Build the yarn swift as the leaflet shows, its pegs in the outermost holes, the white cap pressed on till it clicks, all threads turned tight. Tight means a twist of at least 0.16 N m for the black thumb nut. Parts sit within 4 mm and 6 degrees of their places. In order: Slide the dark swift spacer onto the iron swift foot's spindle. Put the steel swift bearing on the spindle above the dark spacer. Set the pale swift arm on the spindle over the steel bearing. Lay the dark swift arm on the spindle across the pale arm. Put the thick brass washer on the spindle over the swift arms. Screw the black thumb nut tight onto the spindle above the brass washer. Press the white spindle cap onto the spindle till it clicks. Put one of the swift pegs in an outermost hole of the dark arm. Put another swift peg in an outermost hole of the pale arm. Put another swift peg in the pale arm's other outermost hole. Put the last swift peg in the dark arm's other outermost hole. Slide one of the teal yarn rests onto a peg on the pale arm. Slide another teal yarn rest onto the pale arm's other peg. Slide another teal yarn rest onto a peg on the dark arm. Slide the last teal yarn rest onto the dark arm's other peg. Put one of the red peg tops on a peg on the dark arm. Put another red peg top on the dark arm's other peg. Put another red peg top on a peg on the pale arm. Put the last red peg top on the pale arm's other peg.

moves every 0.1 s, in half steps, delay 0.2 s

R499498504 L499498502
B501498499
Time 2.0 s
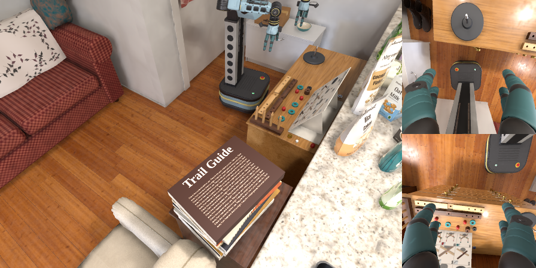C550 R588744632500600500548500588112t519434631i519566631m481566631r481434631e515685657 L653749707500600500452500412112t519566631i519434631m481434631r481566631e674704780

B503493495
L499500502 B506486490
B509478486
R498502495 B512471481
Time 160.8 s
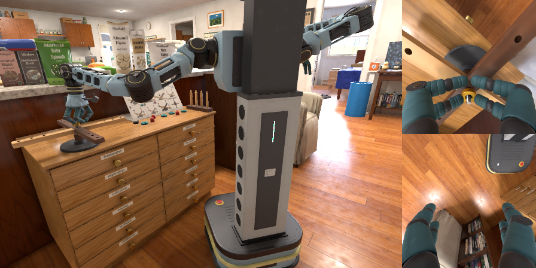C520 R645528580500600500402500479112t519434631i519566631m481566631r481434631e675469510 L371567468495600498494497400003t519510607i519491606m481484609r481516610e445525448

L502512499
Lm500507496
hold
hold
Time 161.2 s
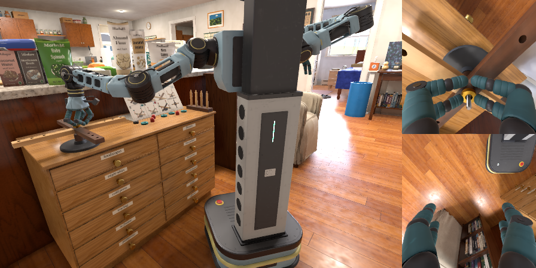C520 R645528580500600500402500479112t519434631i519566631m481566631r481434631e675469510 L371569468495600498494497400003t519510607i519491606m481484609r481516610e446526447

hold
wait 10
Lt500503501i500497501m500504497r500495497
Lt500508502i500491502m500498499r500502498
Lt500512502i500486503m500493500r500507499
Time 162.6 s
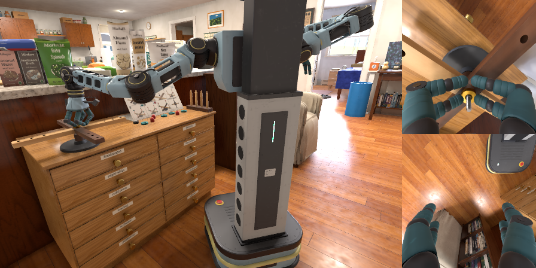C520 R645528580500600500402500479112t519434631i519566631m481566631r481434631e675469510 L371569468495600498494497400003t519510607i519491606m481484609r481516610e446526447

Lt500511501i500488502m500492500r500508500
Lm500494500
hold
hold
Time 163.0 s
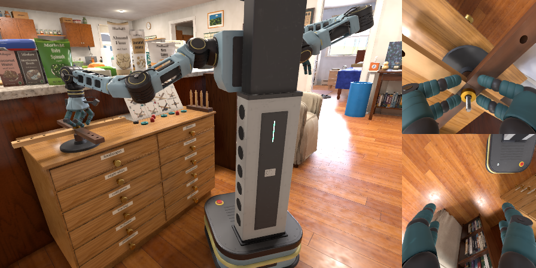C520 R645528580500600500402500479112t519434631i519566631m481566631r481434631e675469510 L371569468495600498494497400028t519523609i519479609m481477609r481522609e446526447

hold
L500490500
L500480500
L500466500
L502458501
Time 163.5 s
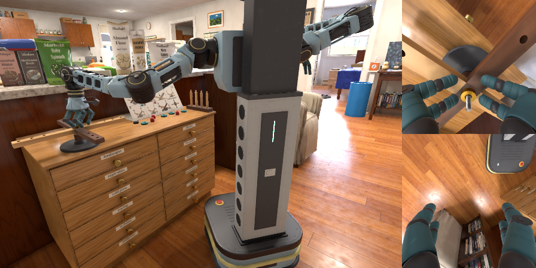C520 R645528580500600500402500479112t519434631i519566631m481566631r481434631e675469510 L371568468494600498494497400032t519524609i519476609m481476609r481524609e446526447

L502458501
L502464501
L500476500
L500488500
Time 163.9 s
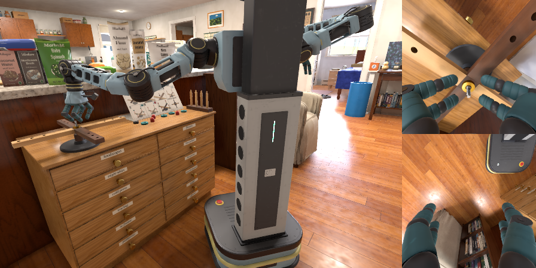C520 R645528580500600500402500479112t519434631i519566631m481566631r481434631e675469510 L371561468494600498494498400032t519524609i519476609m481476609r481524609e445524447

hold
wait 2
Lt500503505i500496505m500497505r500504505
Lt500514516i500485516m500485516r500515516
Lt500528521i500470521m500470521r500530521
